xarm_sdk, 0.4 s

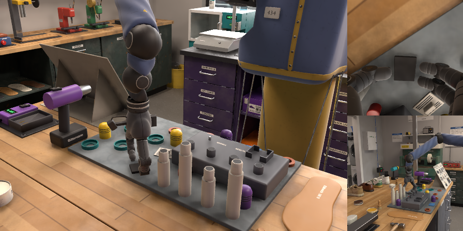R 843 -125 906, -1 -2 -100, -58 -81 2, 49, tips 0 -37 159, 15 35 161, -15 35 161. Base. Camera 1459 473 1428, -73 -56 -39, -61 79 0
arm.set_servo_cartesian([843.1, -124.6, 906.0, 178.8, -0.2, -35.8])
arm.set_gripper_position(274)
arm.move_thumb(0.0, -36.5, 159.4)
arm.move_index(15.2, 35.1, 160.9)
arm.move_middle(-15.2, 35.1, 160.9)
base.move(0.0, 0.0, 0.0)

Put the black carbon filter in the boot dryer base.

arm.set_servo_cartesian([844.2, -125.0, 891.9, 178.9, -0.3, -35.8])
arm.move_thumb(0.0, -36.4, 160.2)
arm.move_index(15.2, 35.4, 160.4)
arm.move_middle(-15.2, 35.4, 160.4)
